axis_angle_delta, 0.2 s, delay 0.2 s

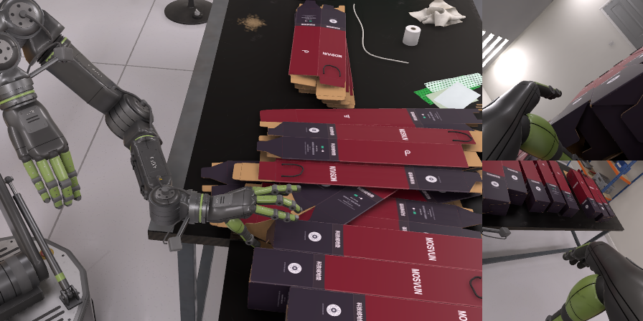R 489 77 1054, 0 0 -100, 100 0 0, 96, tips 15 -12 123, 21 106 124, 4 106 125, -13 107 122, -28 104 102. L 680 420 854, 54 58 -62, -42 -45 -79, 96, tips 15 6 124, 23 -110 122, 4 -118 123, -18 -144 98, -31 -112 97. Camera 1267 -191 1768, -57 50 -65, 64 77 4

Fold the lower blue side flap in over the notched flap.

right position: 0.0 0.0 0.0; rotation: 0.59 -0.78 0.21 0.1
left position: -1.4 -1.3 0.0; rotation: -0.73 0.68 0.12 4.4; thumb: 0.0 0.0 0.0; index: 0.1 -0.6 -0.3; middle: 0.0 0.0 0.0; ring: 0.0 0.0 0.0; little: -0.1 0.0 0.0
